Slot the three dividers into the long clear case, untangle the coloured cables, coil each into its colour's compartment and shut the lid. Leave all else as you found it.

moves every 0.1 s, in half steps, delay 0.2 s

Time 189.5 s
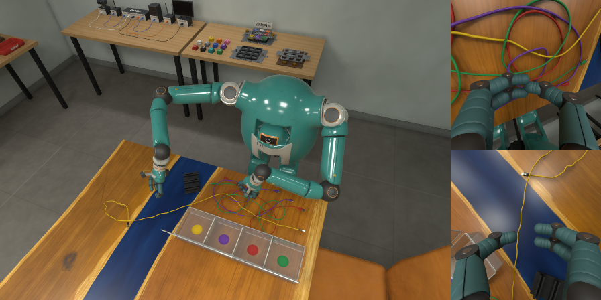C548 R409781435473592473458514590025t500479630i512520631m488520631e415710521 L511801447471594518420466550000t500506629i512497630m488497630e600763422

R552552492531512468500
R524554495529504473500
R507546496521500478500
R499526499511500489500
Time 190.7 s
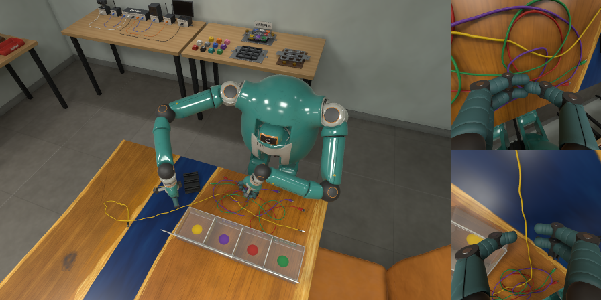C548 R425795434500600500472500596025t500479630i512520631m488520631e418720506 L511801447471594518420466550000t500506629i512497630m488497630e600763422

L499542499e504508507
L500526500
Lm500502500
Lt500498498i500502499m500503499
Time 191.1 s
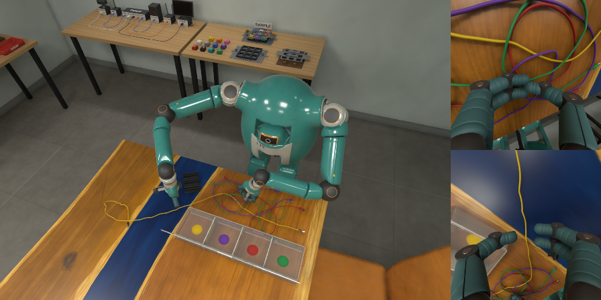C548 R425795434500600500472500596025t500479630i512520631m488520631e418720506 L511811447471594518420466550000t500506629i512497630m488497630e601766424

L500502500
Li500502499
Lt500498499i500502499
hold
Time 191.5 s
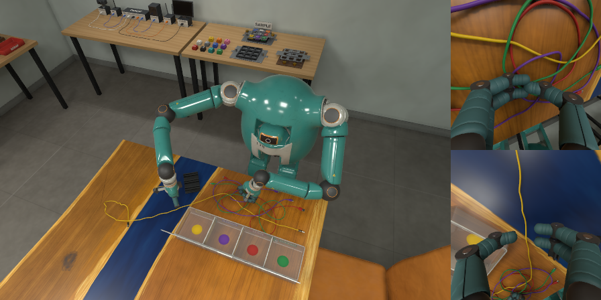C548 R425795434500600500472500596025t500479630i512520631m488520631e418720506 L511811447471594518420466550000t500506628i512498630m488498630e601766424

L499504501
L499508501
L500510500
L500500500
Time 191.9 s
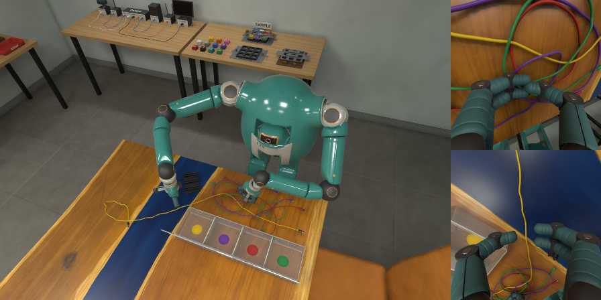C548 R425795434500600500472500596025t500479630i512520631m488520631e418720506 L511811447471594518420466550000t500506628i512498629m488498630e601766424

hold
hold
hold
hold
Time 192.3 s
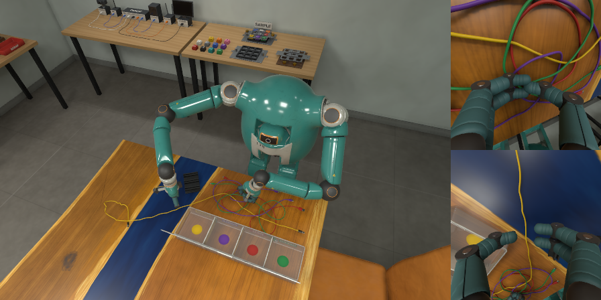C548 R425795434500600500472500596025t500479630i512520631m488520631e418720506 L511811447471594518420466550000t500506628i512499629m488498630e601766424

hold
hold
hold
L499502501
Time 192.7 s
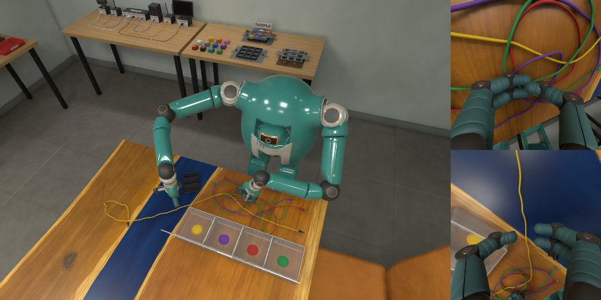C548 R425795434500600500472500596025t500479630i512520631m488520631e418720506 L511811447471594518420466550000t500506628i512499629m488498630e601766424

L499504501
L499506501
hold
hold
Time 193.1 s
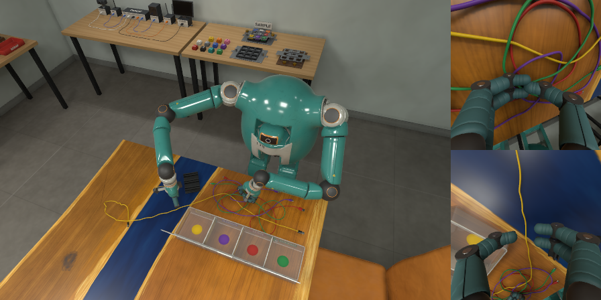C548 R425795434500600500472500596025t500479630i512520631m488520631e418720506 L511811447471594518420466550000t500506628i512499629m488498630e601766424

hold
R503516500500504500500t500504500i500496500m500497500
R508534500500508500500t500504499i500498500m500499500 L497506503
R508546500500512500500t500503500i500497500m500497500
